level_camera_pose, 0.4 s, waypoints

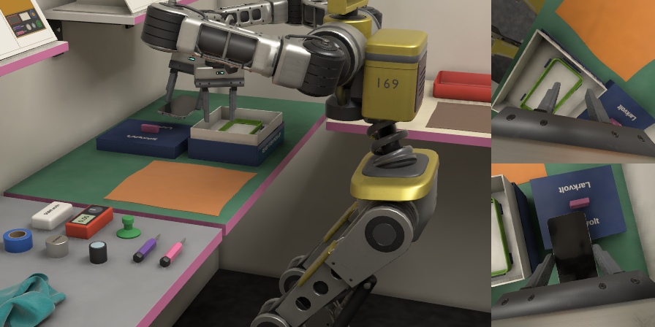R -154 557 1984, -26 90 -34, -93 -14 34, 73. L -58 543 1809, 0 100 -4, -99 0 -14, 48. Base. Camera 639, 0 34 94, 100 0 0
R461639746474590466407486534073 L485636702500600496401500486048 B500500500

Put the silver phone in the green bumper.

R471630721484591463406497533067 L473630690500600500419500442035
